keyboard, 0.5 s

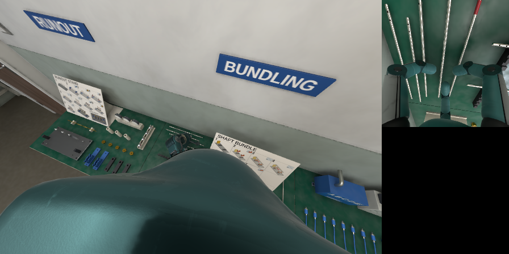R -48 850 312, -3 100 9, -70 4 -72, 36, tips 0 -29 138, 21 12 136, -22 13 136. Base. Camera 1664, 0 88 47, 100 0 0

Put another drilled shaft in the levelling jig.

> d2 f14 w3 k4 q20 l3 x1
